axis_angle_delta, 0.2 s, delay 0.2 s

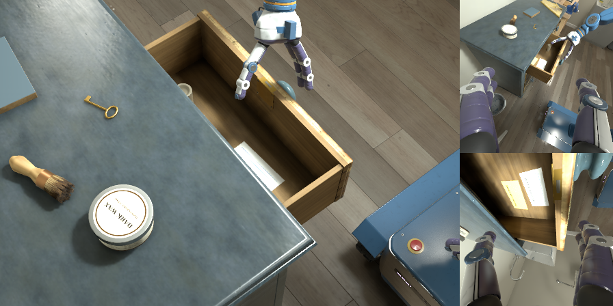R 570 -355 195, 40 45 -80, -92 18 -35, 126, tips 0 -76 145, 12 74 147, -12 74 147. L 603 97 468, 25 -77 -59, -91 -40 14, 126, tips 0 75 145, 12 -74 147, -12 -74 147. Camera 1102 234 1288, -30 -41 -86, -80 60 -1

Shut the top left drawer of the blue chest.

right position: 0.7 -0.7 -4.8; rotation: 0.24 -0.80 -0.56 5.1; gripper: 12.6; thumb: 0.0 0.1 0.0; index: 0.0 0.0 0.0
left position: 0.2 0.1 -0.1; rotation: -0.14 -0.19 0.97 0.2
